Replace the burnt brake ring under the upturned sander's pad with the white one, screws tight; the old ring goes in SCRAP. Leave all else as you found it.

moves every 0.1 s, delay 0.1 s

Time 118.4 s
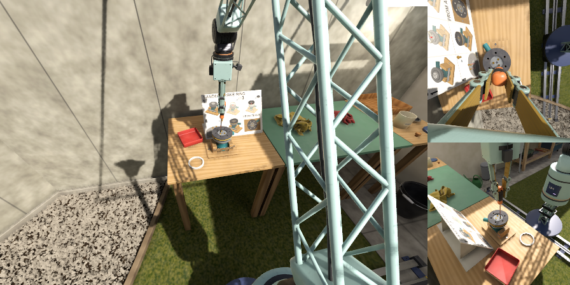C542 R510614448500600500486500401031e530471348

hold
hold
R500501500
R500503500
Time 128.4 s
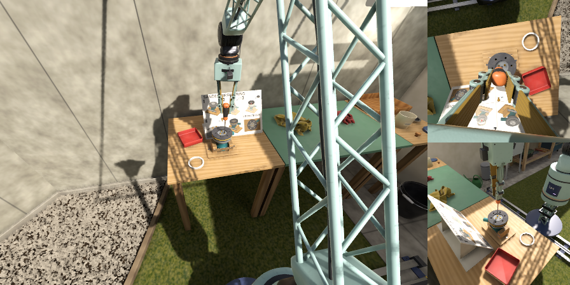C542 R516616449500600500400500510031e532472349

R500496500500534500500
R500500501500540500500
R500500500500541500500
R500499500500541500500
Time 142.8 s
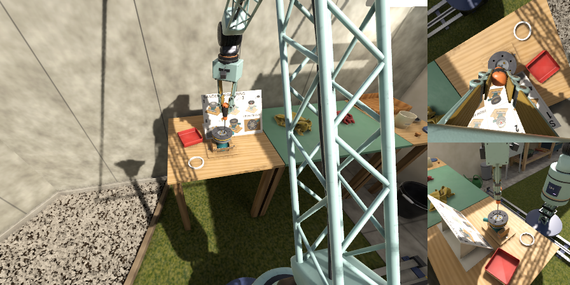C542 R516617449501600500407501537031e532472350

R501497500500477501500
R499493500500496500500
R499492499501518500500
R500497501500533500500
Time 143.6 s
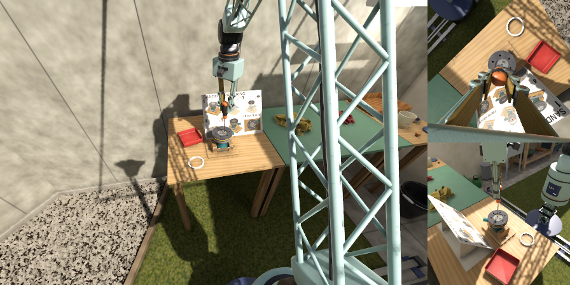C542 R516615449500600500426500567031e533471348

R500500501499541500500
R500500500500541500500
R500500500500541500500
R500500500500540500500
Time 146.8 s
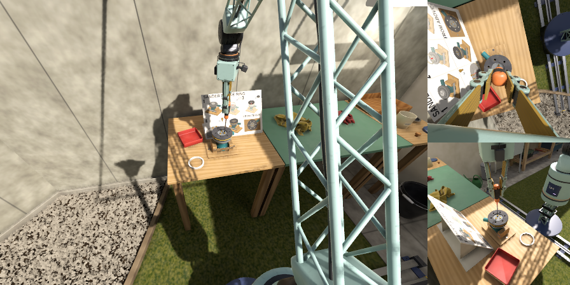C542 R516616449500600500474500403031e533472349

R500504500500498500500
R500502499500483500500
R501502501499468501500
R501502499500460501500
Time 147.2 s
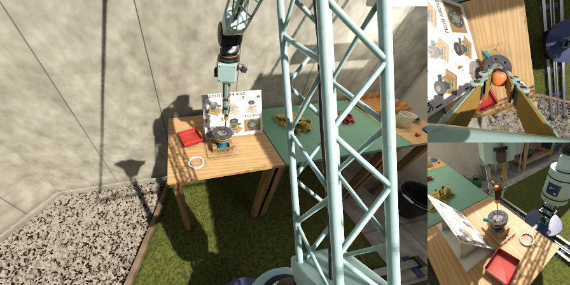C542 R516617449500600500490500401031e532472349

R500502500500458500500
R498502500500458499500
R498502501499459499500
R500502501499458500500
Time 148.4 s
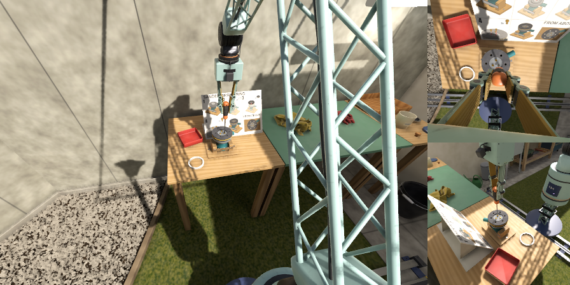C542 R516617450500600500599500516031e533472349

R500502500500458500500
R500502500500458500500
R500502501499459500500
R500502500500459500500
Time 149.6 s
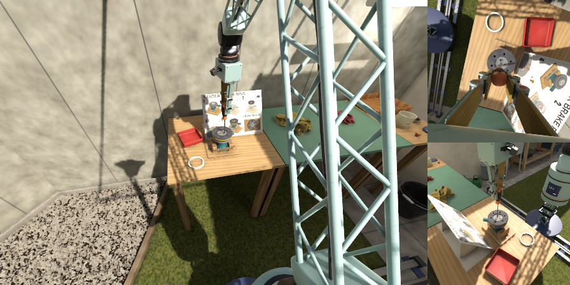C542 R516617449500600500458500591031e532472349

R500502500500459500500
R500502500500459500500
R500502500500459500500
R500502501500458500500
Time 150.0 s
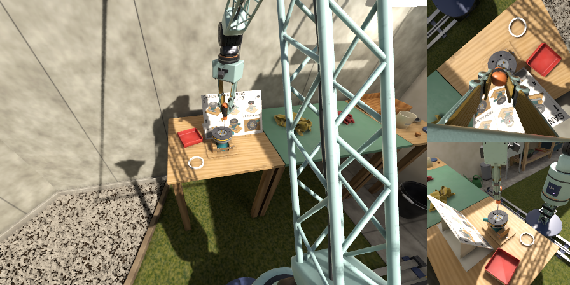C542 R516617449500600500414500550031e532472349

R500501500500462500500
R501497501500477501500
R500493501500496500500
R500493501500518500500
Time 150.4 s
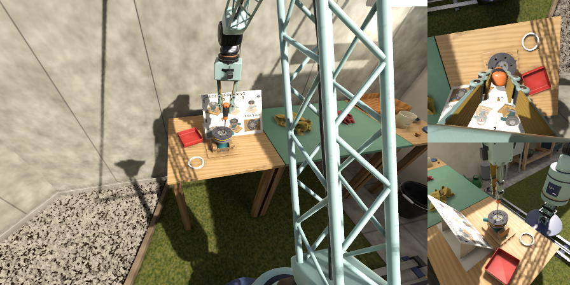C542 R516616449500600500400500509031e533472349

R499496499501534500500
R500500501500540500500
R500499500500541500500
R500499500500541500500
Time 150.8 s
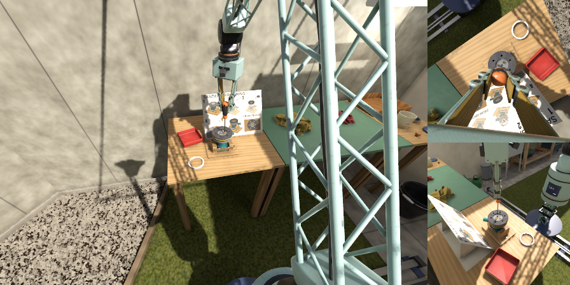C542 R516615450500600500416500555031e533471349

R500500500500541500500
R500500500500541500500
R500500500500540500500
R500499500500540500500
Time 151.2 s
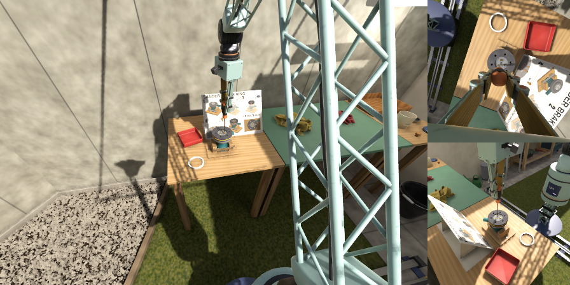C542 R516615449500600500463500593031e533471348

R500500500500541500500
R500500500500541500500
R500500500500541500500
R500499500500541500500
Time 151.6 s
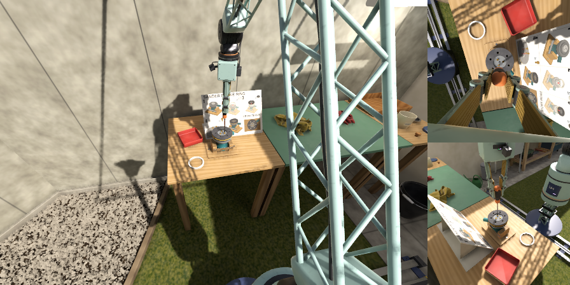C542 R516615449500600500523500597031e533471348

R500500500500541500500
R500500500500541500500
R500500500500541500500
R500499500500541500500
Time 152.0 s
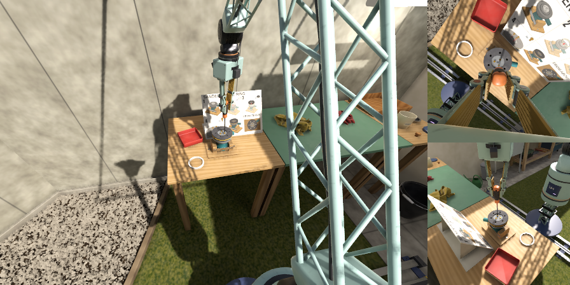C542 R516615449500600500575500567031e533471348

R500499500500541500500
R500500500500541500500
R500500500500541500500
R500500500500541500500
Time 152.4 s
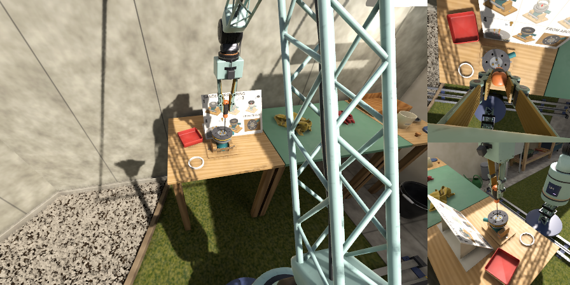C542 R516615449500600500599500511031e533471348

R500500500500541500500
R500500500500541500500
R500500500500541500500
R500499500500541500500
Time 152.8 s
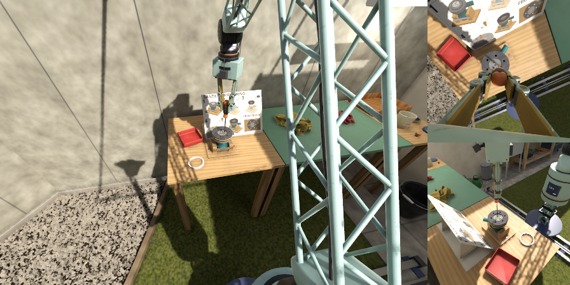C542 R516615449500600500588500452031e533471348

R500500500500541500500
R500500500500541500500
R500500500500541500500
R501500500500541500500
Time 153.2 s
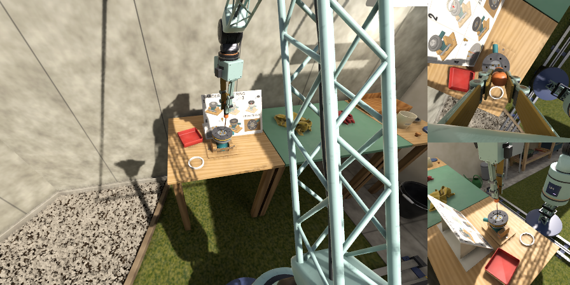C542 R516615450500600500544500410031e533471349

R501500500500541500500
R500500500500541500500
R500499500500536500500
R500499498501520500500
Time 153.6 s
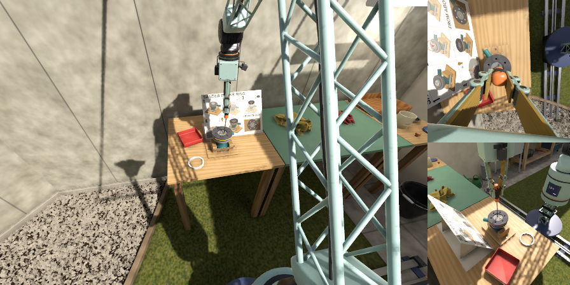C542 R516615450500600500485500401031e533471349

R500500498501506500500
hold
hold
R500502501499500500500
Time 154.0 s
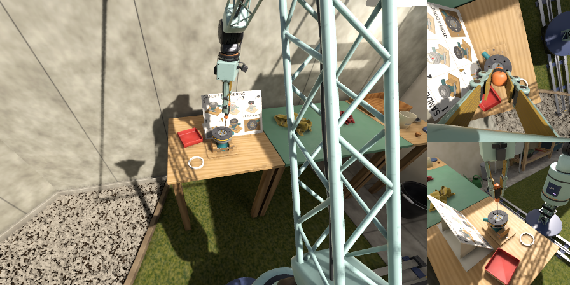C542 R516615449500600501474501403031e533471348

R500505501
R500507501
R500505500500498500500
R500503500500484500500
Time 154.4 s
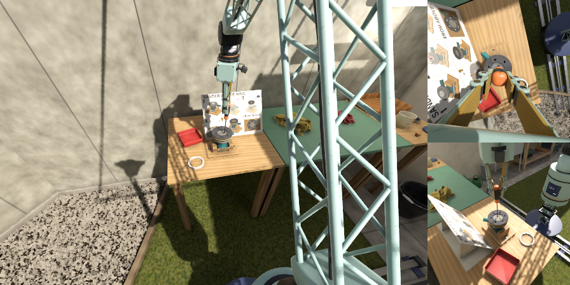C542 R516616449500600500474500403031e533472349

R499502500500468500500
R499502500500460500500
R501502500500458501500
R501502500500458501500
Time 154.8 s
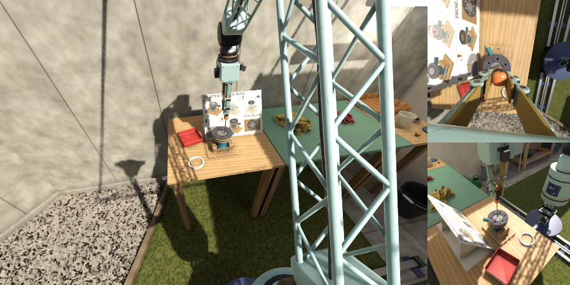C542 R516617450501600500520500402031e532472349

R501502500500458501500
R499502500500459500500
R498502500500459499500
R499502500500458500500
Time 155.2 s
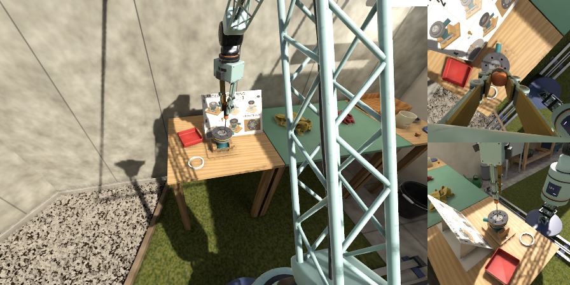C542 R516617450500600500572500431031e533472349

R499502500500458500500
R501502500500458501500
R501502500500458501500
R499502500500458500500
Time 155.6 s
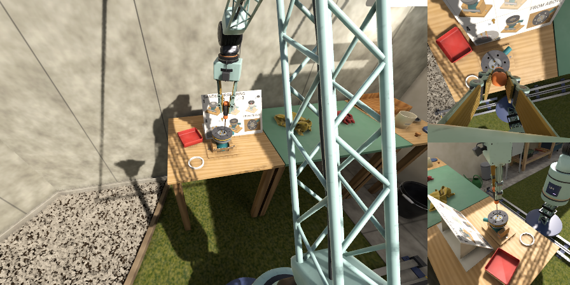C542 R516617450500600500599500486031e532472349

R500502500500459500500
R500502500500459500500
R501502500500458501500
R499502500500458500500
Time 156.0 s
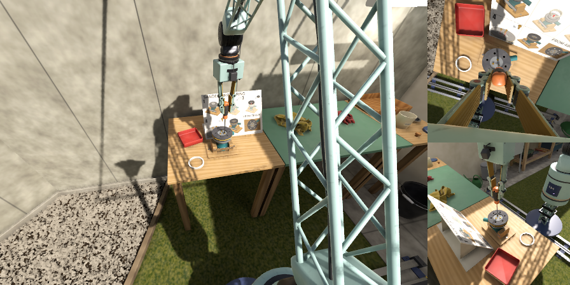C542 R516617450500600500589500545031e532472349

R498502500500459499500
R500502500500459500500
R500502501499459500500
R501502499500459501500
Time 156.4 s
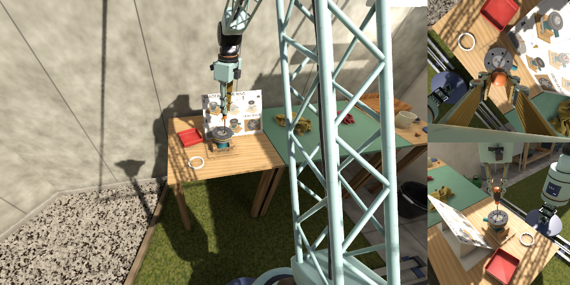C542 R516616450500600500546500589031e532472349

R499502498501459500500
R500502500500459500500
R500502501499459500500
R500502501499459500500
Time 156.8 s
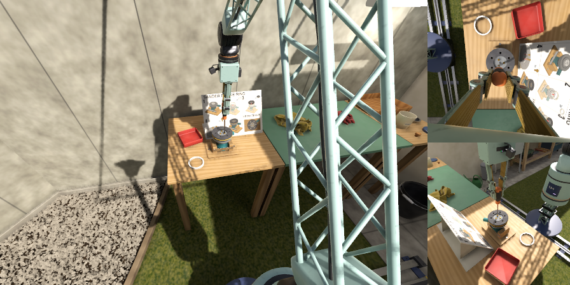C542 R516616450500600500487500599031e533472349

R500502498501459500500
R500502500500459500500
R500502500500459500500
R500502500500459500500
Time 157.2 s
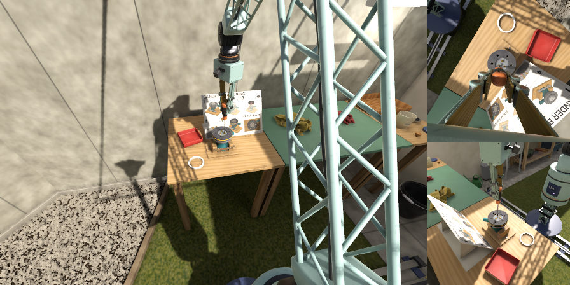C542 R516616450500600500433500574031e532472349

R500502501500459500500
R500502501500459500500
R500501501500463500500
R500497499501477500500
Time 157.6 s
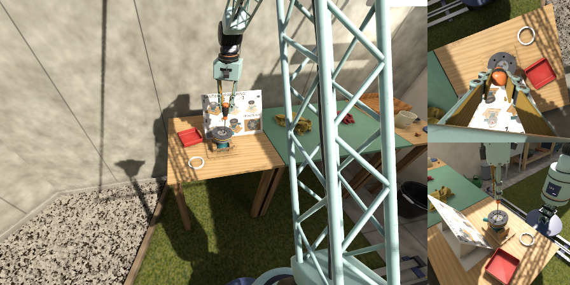C542 R516616449500600499403500522031e532472349

R500493500501496500500
R500493501500518500500
R500496499500534500500
R499499500500540500500
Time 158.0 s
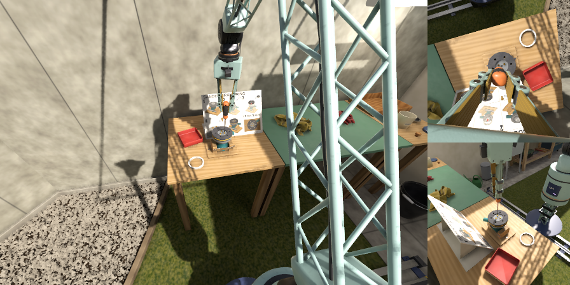C542 R516614449500600500404500527031e533471348

R499499500500541500500
R500499500500541500500
R500500500500540500500
R500500500500540500500
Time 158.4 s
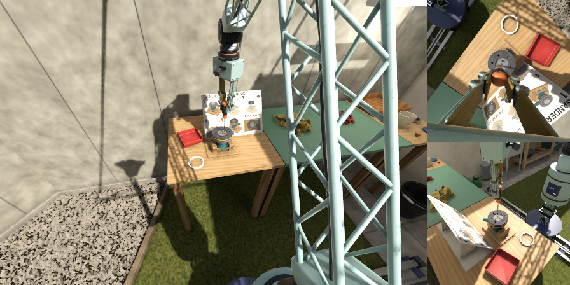C542 R516614449500600500437500578031e533471348

R500500501500541500500
R500500501500541500500
R500500500500541500500
R500500500500541500500
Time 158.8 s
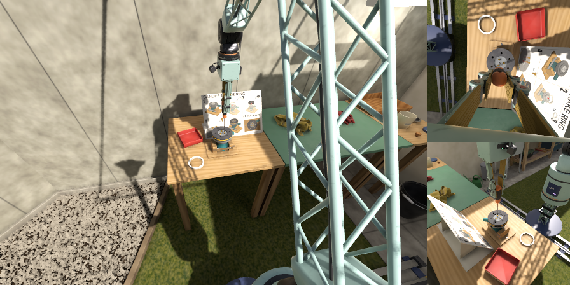C542 R516615449500600500492500600031e532471348

R500499500500541500500
R500500501500541500500
R500500500500541500500
R500500500500541500500
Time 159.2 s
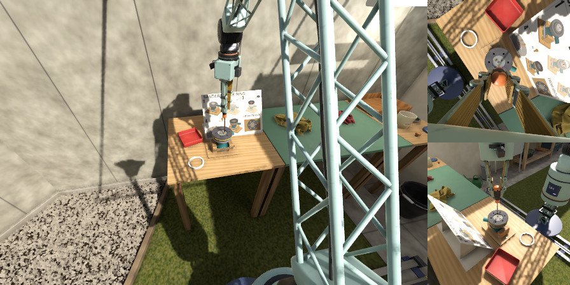C542 R516614450500600500551500586031e532471348

R500499500500541500500
R500500500500541500500
R500500500500541500500
R501500500500541500500
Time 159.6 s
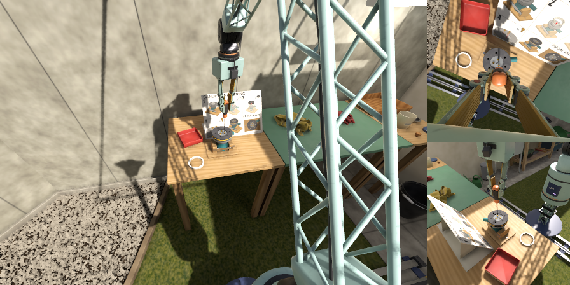C542 R516614450500600500591500541031e532471349

R501499500500541500500
R500500500500541500500
R500500500500541500500
R500500500500541500500
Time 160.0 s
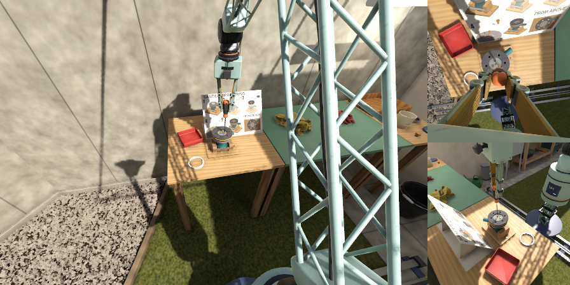C542 R516614450500600500598500481031e533471349

R500500500500541500500
R500500500500541500500
R500500500500541500500
R501499500500541500500
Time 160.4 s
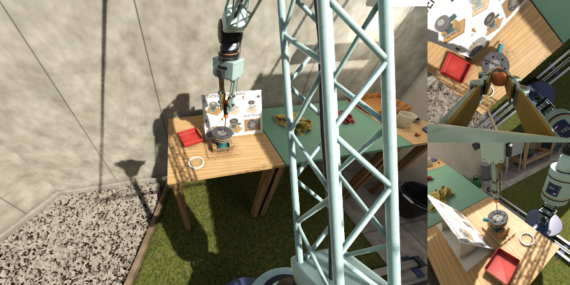C542 R516614450500600500569500428031e533471349

R501500500500541500500
R500500499500541500500
R500500499500540500500
R500499498501541500500
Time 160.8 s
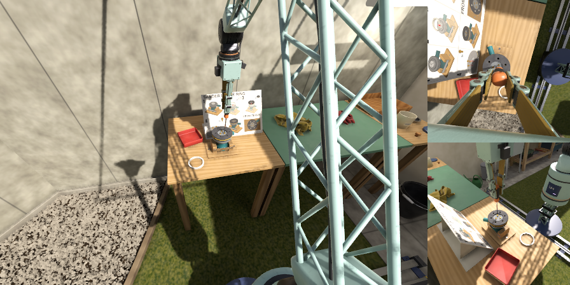C542 R516615449500600499515499401031e533471349

R500499499501536500500
R499499500500521500500
hold
hold
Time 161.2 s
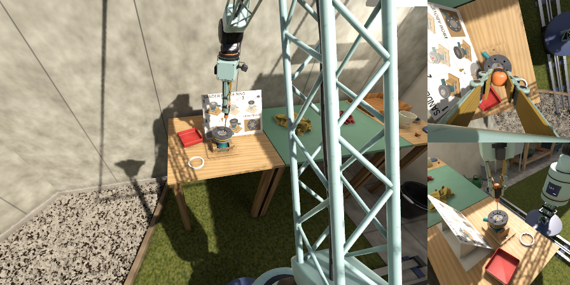C542 R516614449500600500474500404031e533471348

hold
R500503500
R500506500
R500507500500501500500
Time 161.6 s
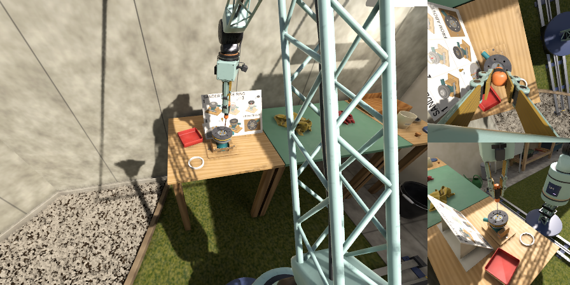C542 R516615449500600500474500403031e533471349

R500505500500498500500
R499503500500483500500
R499502500500467500500
R501502500500460501500
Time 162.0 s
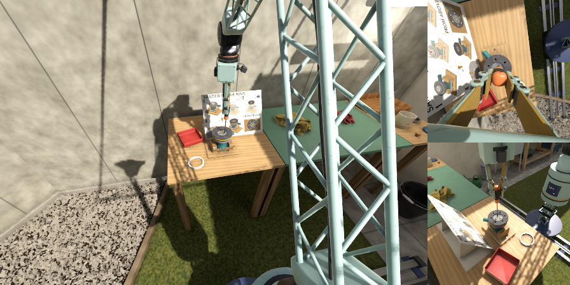C542 R516616449501600500490500401031e532472349

R501502500500459501500
R501502500500458501500
R499502500500458500500
R500502500500459500500
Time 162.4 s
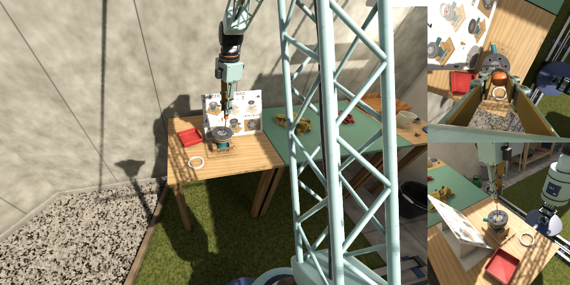C542 R516616449500600500549500413031e533472349

R499502500500459500500
R499502500500458500500
R499502500500458500500
R499502500500458500500
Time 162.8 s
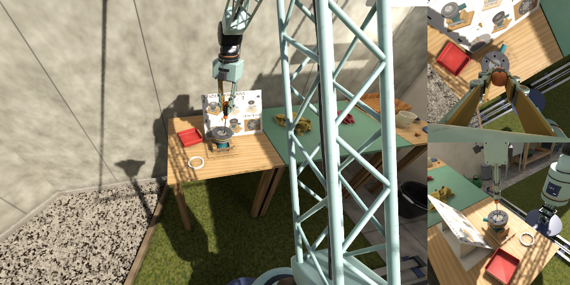C542 R516616449500600500590500456031e532472349

R501502500500458501500
R501502500500458501500
R500502500500459500500
R499502500500459500500
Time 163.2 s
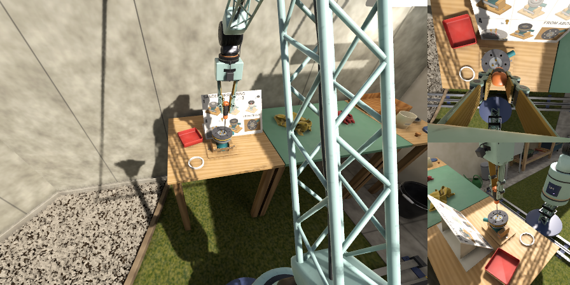C542 R516616450500600500599500516031e532472349

R500502500500458500500
R500502500500458500500
R499502500500458500500
R499502500500458500500
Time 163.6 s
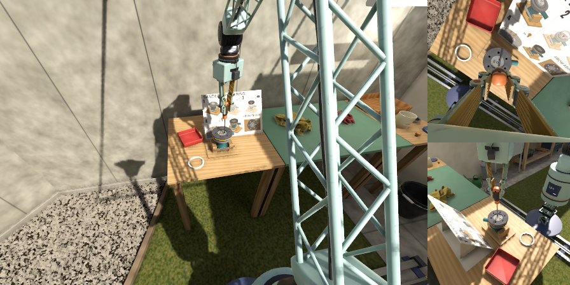C542 R516616449500600500572500570031e532472349

R500502500500458500500
R501502500500458501500
R501502500500458501500
R500502500500459500500
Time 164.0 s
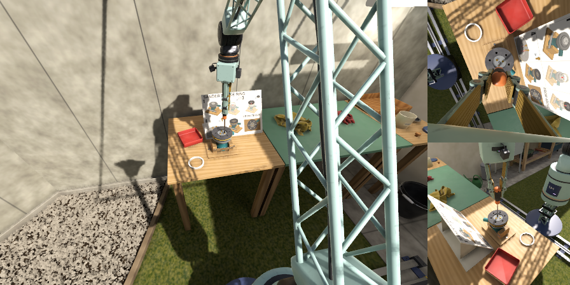C542 R516616450500600500518500598031e532472349

R500502500500459500500
R500502500500458500500
R500502500500458500500
R500502500500458500500
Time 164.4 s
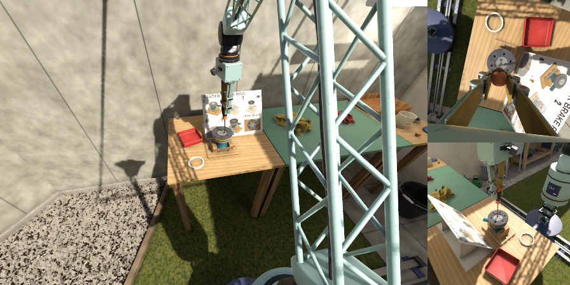C542 R516616450500600500458500591031e533472349

R500502500500458500500
R500502500500458500500
R500502500500459500500
R500502499501459500500
